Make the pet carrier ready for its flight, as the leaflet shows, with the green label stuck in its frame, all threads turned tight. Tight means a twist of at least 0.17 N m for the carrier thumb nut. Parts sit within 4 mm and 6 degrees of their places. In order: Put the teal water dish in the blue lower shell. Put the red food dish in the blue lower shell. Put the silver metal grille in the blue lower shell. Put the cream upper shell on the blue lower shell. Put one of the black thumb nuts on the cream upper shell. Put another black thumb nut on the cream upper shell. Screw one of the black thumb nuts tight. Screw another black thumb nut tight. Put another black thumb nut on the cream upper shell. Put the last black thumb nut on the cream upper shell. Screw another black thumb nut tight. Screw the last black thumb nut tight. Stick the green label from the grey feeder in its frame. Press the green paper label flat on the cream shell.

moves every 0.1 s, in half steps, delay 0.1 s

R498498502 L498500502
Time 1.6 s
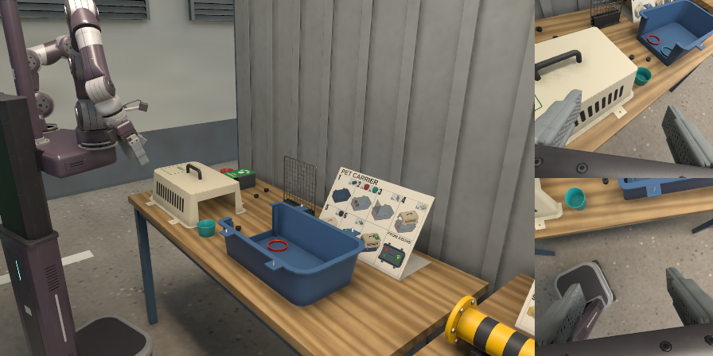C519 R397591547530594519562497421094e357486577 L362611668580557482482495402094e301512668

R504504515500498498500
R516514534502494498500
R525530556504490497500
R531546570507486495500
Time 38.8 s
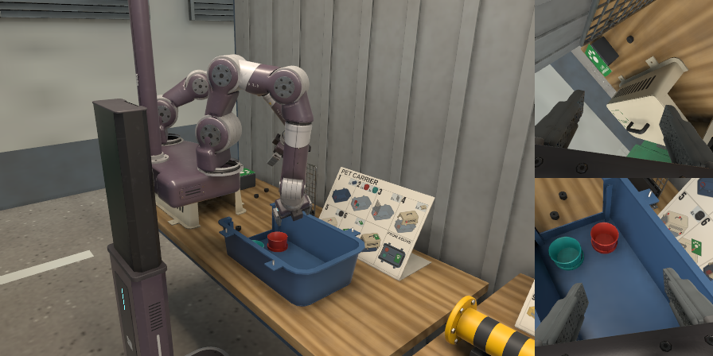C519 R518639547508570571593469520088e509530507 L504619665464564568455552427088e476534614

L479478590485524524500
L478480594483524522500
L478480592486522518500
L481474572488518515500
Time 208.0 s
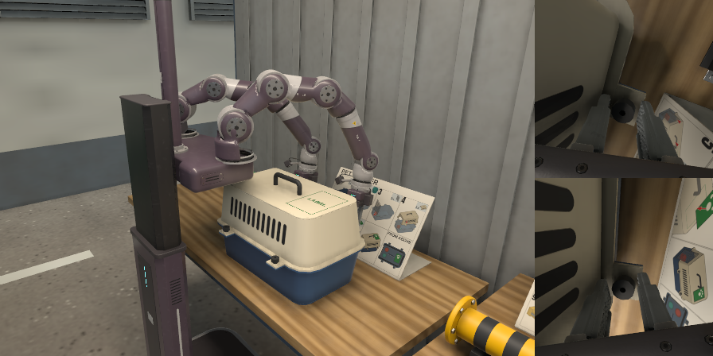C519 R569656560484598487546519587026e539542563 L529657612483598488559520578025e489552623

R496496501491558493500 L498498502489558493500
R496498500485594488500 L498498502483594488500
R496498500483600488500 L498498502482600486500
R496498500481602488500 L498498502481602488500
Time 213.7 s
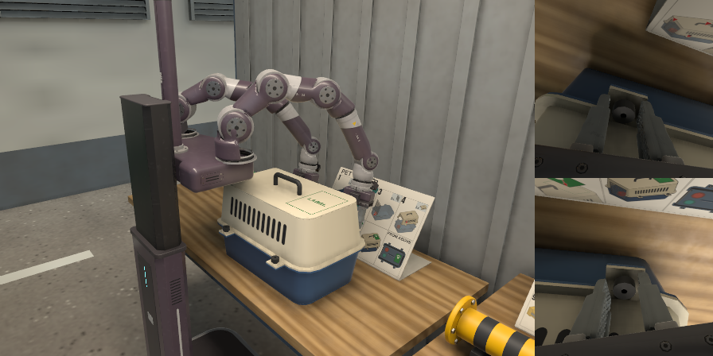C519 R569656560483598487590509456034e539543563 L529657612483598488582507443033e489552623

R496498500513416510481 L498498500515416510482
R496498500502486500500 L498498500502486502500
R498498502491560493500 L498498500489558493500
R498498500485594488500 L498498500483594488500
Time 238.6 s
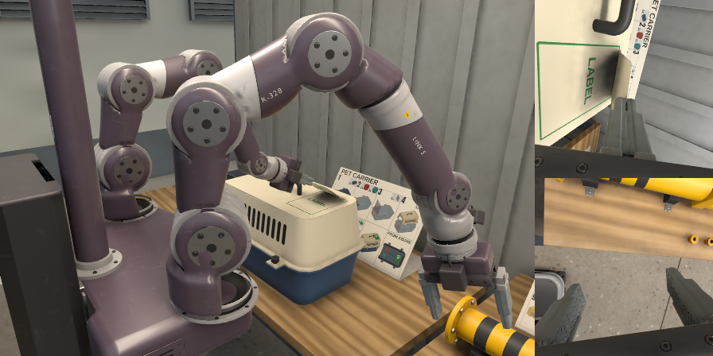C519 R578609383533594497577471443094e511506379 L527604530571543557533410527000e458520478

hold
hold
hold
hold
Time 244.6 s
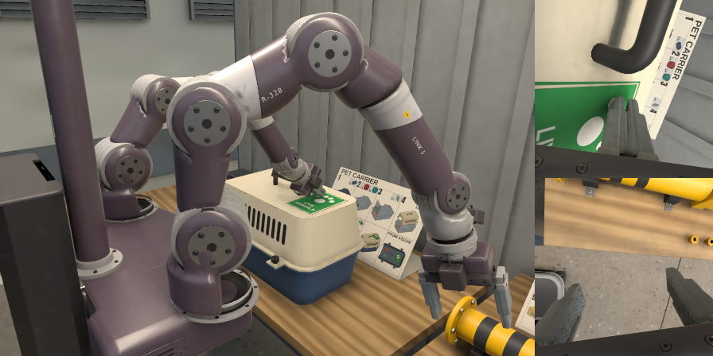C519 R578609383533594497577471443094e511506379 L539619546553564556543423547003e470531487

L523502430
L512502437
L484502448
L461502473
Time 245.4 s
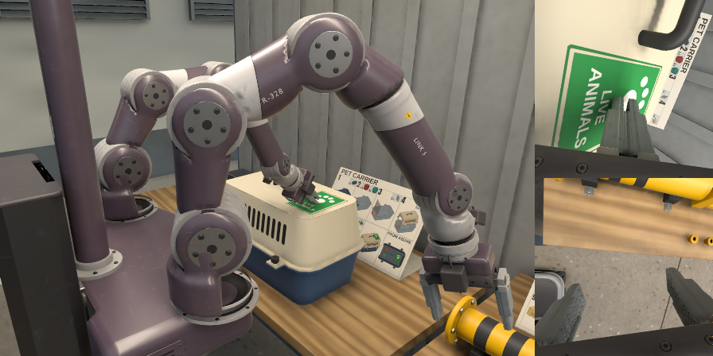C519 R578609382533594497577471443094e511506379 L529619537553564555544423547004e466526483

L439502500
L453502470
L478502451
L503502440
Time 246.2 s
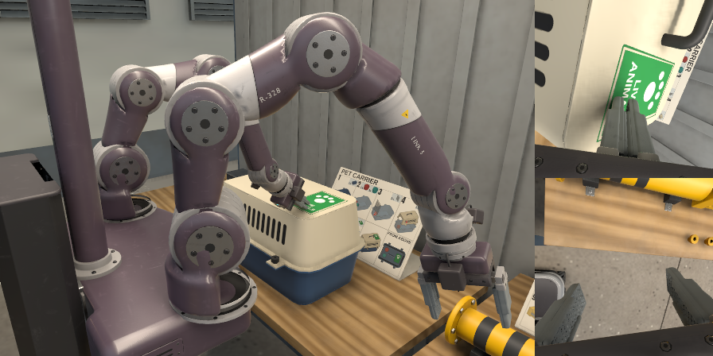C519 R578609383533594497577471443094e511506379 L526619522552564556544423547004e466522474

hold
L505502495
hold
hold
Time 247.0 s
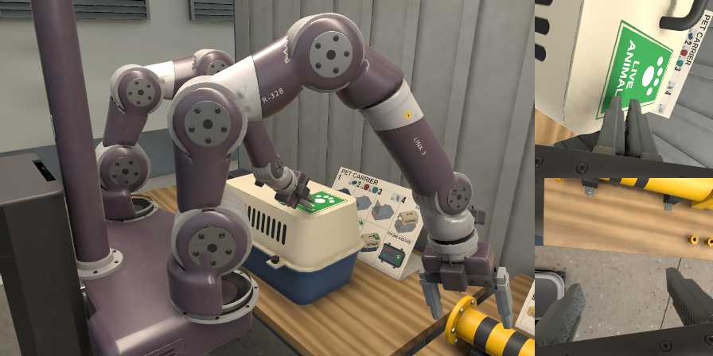C519 R579610383533594497577471443094e511506379 L526613518552564556544424547008e463516471

L464436467500500500540
L468438470500500500540
L478452479500500500540
L488468486500500500529
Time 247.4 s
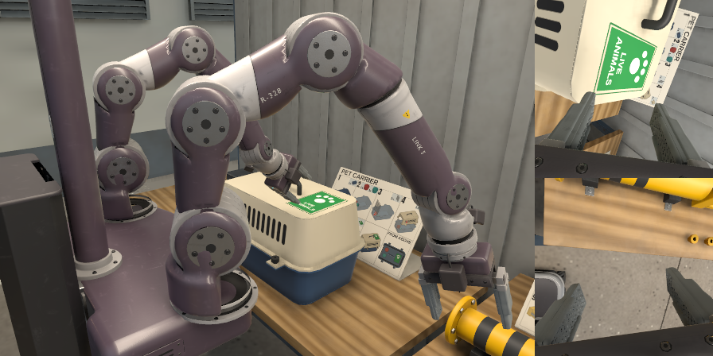C519 R578609382533594497577471443094e511506379 L519601512553564556544423547088e454506465

L495482495
hold
hold
hold
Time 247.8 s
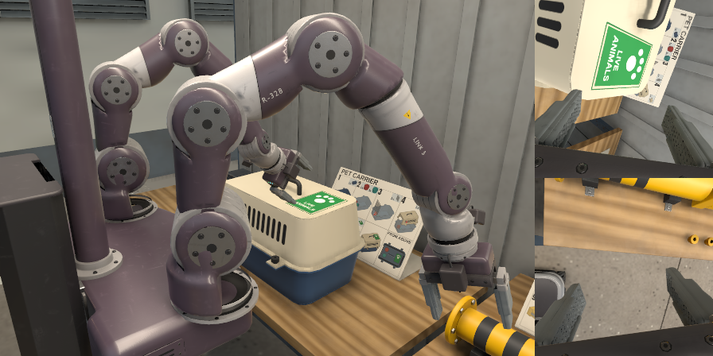C519 R579609383533594497577471443094e511506379 L519599511553564556544423547094e453504464

L513504512501504504490
L531510526505508507471
L547518540511512509500
L559522548513516512481
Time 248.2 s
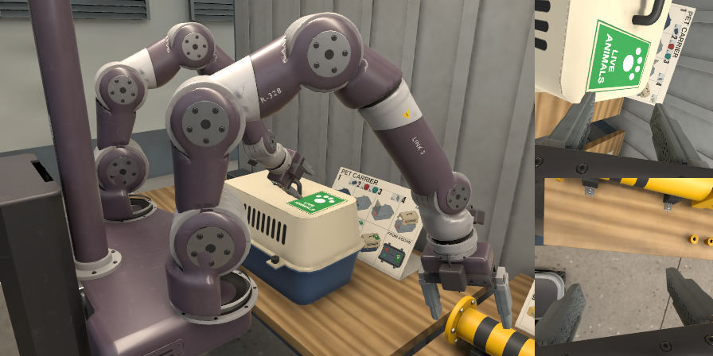C519 R578609383533594497577471443094e511506379 L525601517552564556550424541065e458508468

L564524552514518514500
L564522552514518514481
L562522550514518514500
L562522550515518512484
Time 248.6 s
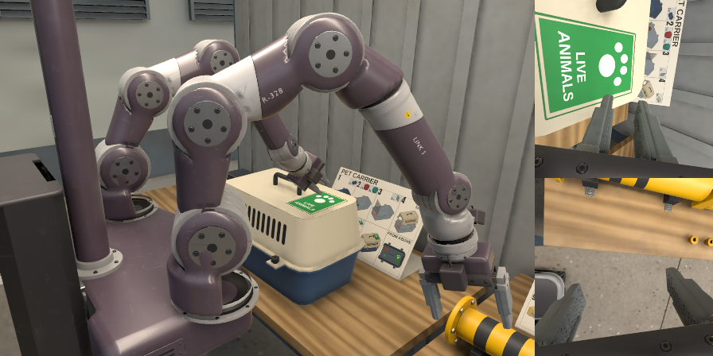C519 R579609383533594497577471443094e511506379 L540607528552565555563427526026e469516476

L560524550515516512500
L557526547513514512497
L546530538509512507500
L531532524505508505500
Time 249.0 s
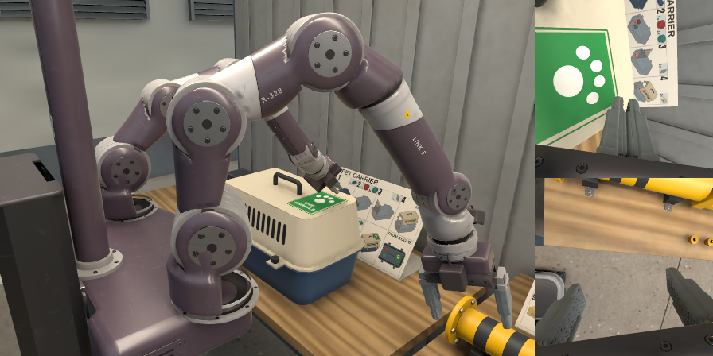C519 R579609383533594497577471443094e511505379 L552613538552565555571431513005e478527482

L518528514
L509522507
L502512502
hold
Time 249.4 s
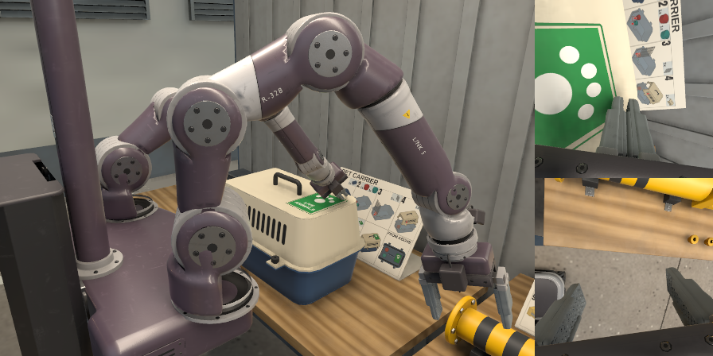C519 R578609383533594497577471443094e511505379 L555618540552565555572432512005e481533484

hold
hold
L498500500
L498502500
hold
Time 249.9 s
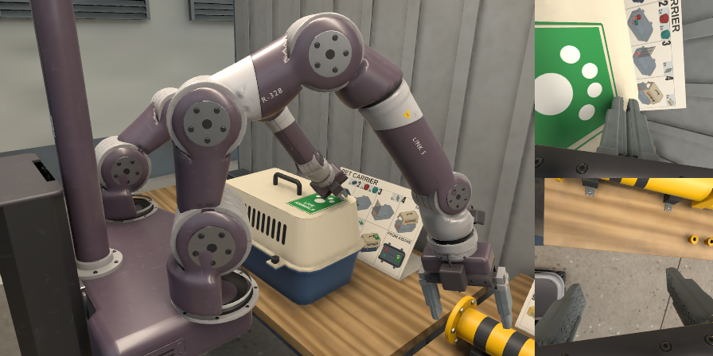C519 R578609383533594497577471443094e511505379 L555618540553565555572432511004e481533484

L498502500
hold
L496504500
L489502493
L481502488
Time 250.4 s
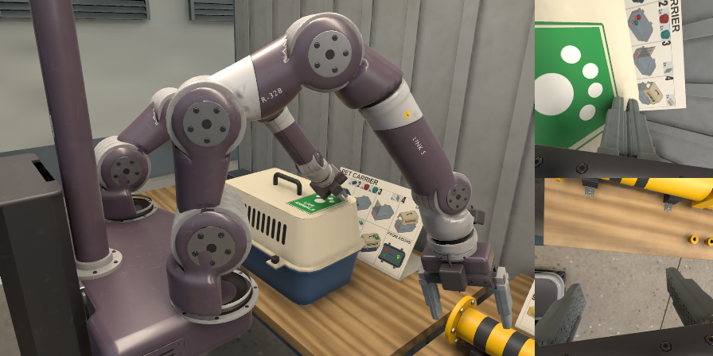C519 R579609383533594497577471443094e511506379 L555618540553564556572431511003e481533484

L474504483
L472504480
L470504478
L472504480
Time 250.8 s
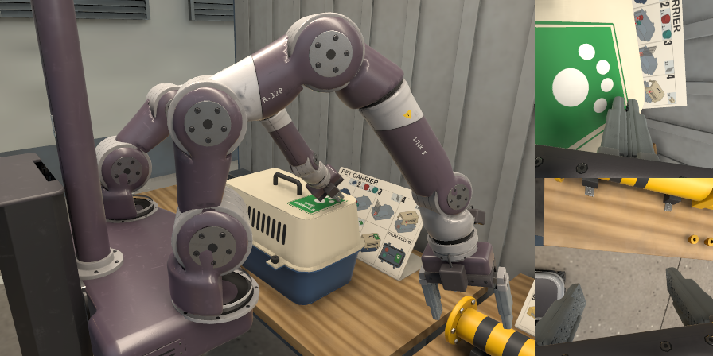C519 R578609383533594497577471443094e511505379 L550618537553564556572431511003e479530482

L474504483500500502500
L478504485
L483504490
hold
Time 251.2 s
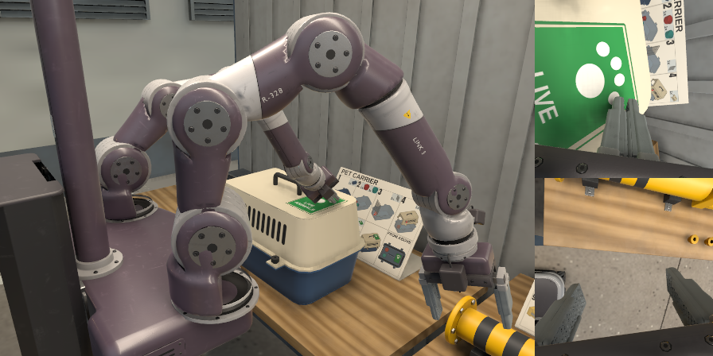C519 R579609383533594497577471443094e511505379 L547618534553563556571431511003e477528481

hold
hold
L490484497
L487464492498500502506
L480446481
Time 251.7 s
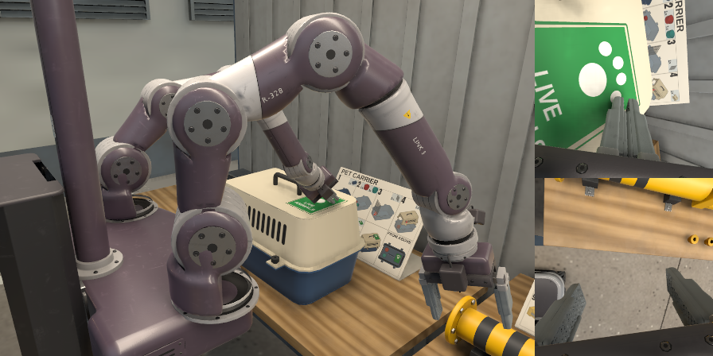C519 R579609383533594497577471443094e511505379 L546616534553564556572431511005e476525480

L469440470500500500540
L466436467500500500540
L468438470500500500540
L477450477500500500540
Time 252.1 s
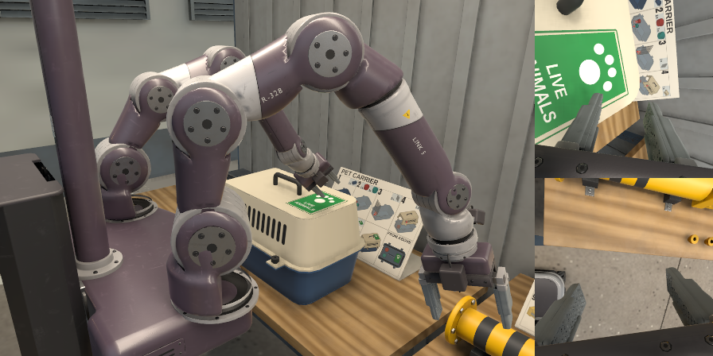C519 R578609382533594497577471443094e511505379 L541604527553564555572431511063e468513474

L483468488500500500517
L491484495
hold
hold
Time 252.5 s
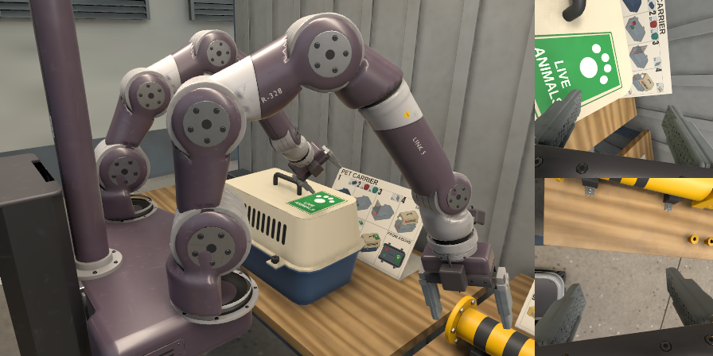C519 R578609383533594497577471443094e511506379 L538598525553564555572431511094e466509473

hold
hold
hold
hold
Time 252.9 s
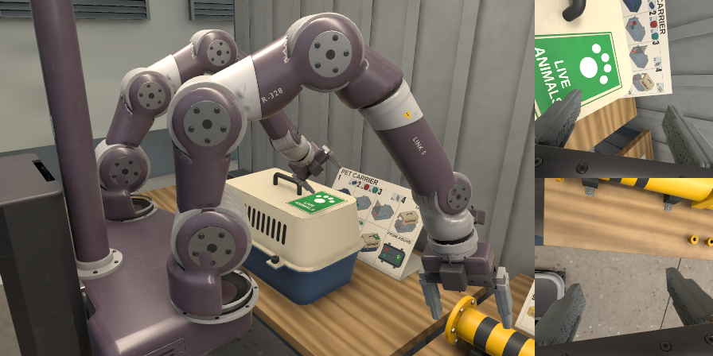C519 R578609383533594497577471443094e511506379 L538598525553564555572431511094e466509473

hold
hold
hold
hold
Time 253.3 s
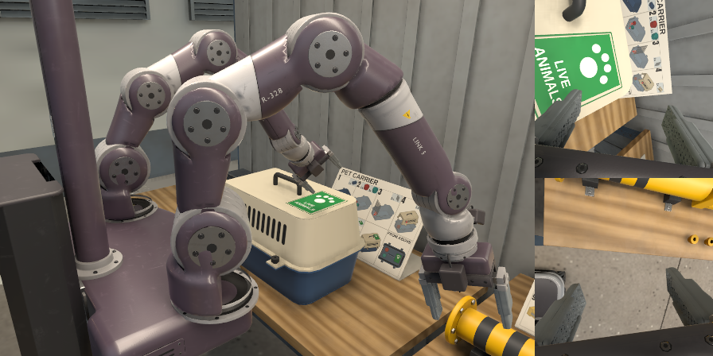C519 R578609383533594497577471443094e511506379 L538598525553564555572431511094e466509473

done
